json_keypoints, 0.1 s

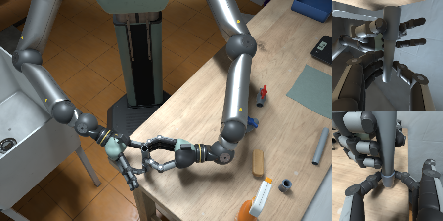R 660 1 46, 49 78 -40, 86 -51 5, 21, tips 0 -20 144, 23 84 143, 0 18 146, -23 83 143. L 661 11 118, -4 -100 1, 100 -4 0, 16, tips 0 18 145, 23 -16 147, 0 -16 147, -23 -16 146. Camera 1068 32 940, -57 5 -82, 9 100 0
{"right": {"points": [601.2, -92.6, 93.7, 642.2, 11.2, 45.1, 677.1, -9.7, 47.0], "thumb": [0.0, -20.1, 143.9], "index": [23.0, 84.0, 143.1], "middle": [0.0, 18.2, 145.7], "ring": [-23.0, 83.5, 143.4]}, "left": {"points": [666.7, 130.9, 116.2, 679.5, 10.2, 117.9, 643.1, 11.8, 117.8], "thumb": [0.0, 18.0, 144.9], "index": [23.0, -16.3, 146.8], "middle": [0.0, -16.2, 146.7], "ring": [-23.0, -16.2, 146.4]}}

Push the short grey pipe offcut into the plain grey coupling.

{"right": {"points": [601.4, -92.6, 91.7, 648.7, 7.4, 43.5, 670.8, -5.8, 44.7], "thumb": [0.0, 6.4, 131.7], "index": [23.0, 88.9, 139.4], "middle": [0.0, -21.8, 122.7], "ring": [-23.0, 88.4, 139.8]}, "left": {"points": [666.5, 131.1, 114.0, 671.8, 10.7, 115.6, 650.4, 11.7, 115.6], "thumb": [0.0, 3.7, 139.7], "index": [23.0, -7.3, 143.7], "middle": [0.0, -7.2, 143.7], "ring": [-23.0, -8.3, 143.7]}}
